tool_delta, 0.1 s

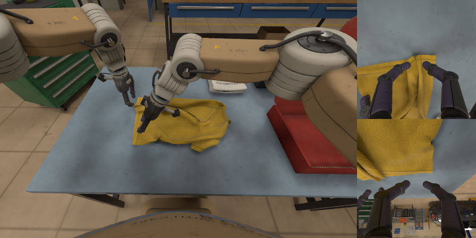R -136 409 295, -52 85 2, -8 -3 -100, 27, tips 0 -22 146, 0 22 146. L -204 423 437, 0 99 14, 0 -14 99, 26, tips 0 21 146, 0 -21 147. Base. Head 0 52. Camera 485, 0 79 61, 100 0 0

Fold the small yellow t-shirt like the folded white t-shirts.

R523505475500506509500t500500500i500501499 L501495491500500500503t500501500i500499500 B500500500
